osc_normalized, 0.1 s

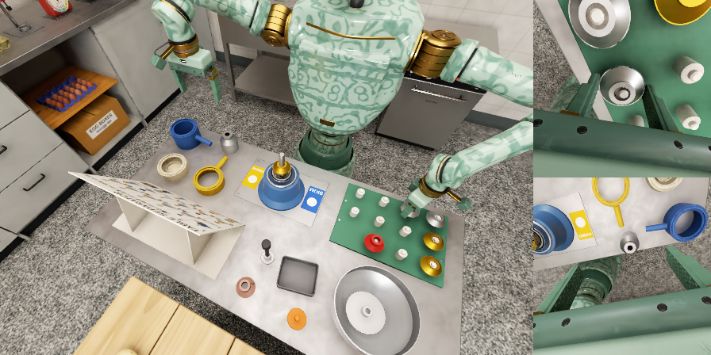R 440 -332 324, -1 1 -100, 0 -100 -1, 110. L 378 360 29, 0 0 -100, 87 -50 0, 57. Base. Camera 901 115 758, -50 -27 -82, -42 90 -4

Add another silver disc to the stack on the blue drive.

[0.000, 0.000, 0.000, 0.000, 0.000, 0.000, -1.00, 0.002, -0.023, 0.102, 0.000, 0.000, 0.000, 0.15, 0.000, 0.000, 0.000]
